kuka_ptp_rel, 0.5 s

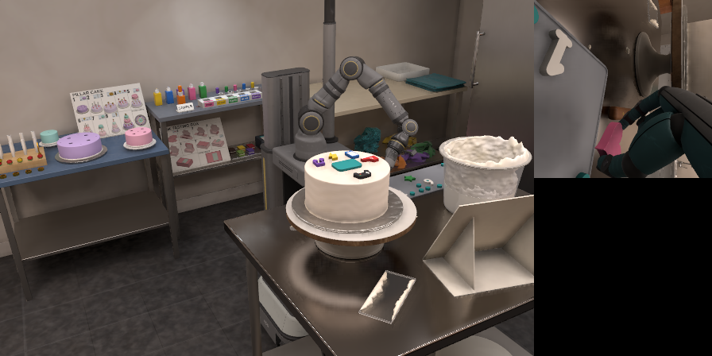R joints -63 31 -21 111 -32 70 91, 353 129 64, -36 -41 -84, 75 -66 0, 22, tips 12 15 105, 13 63 106, 6 37 54. Torso joints 593. Base. Camera 1787 -978 895, -83 37 -42, 43 90 -4

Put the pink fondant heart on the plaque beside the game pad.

PTP_REL {A1 5.02, A2 -11.26, A3 -4.98, A4 -2.58, A5 -5.59, A6 5.88, A7 -13.07}
GRIP(7.7)
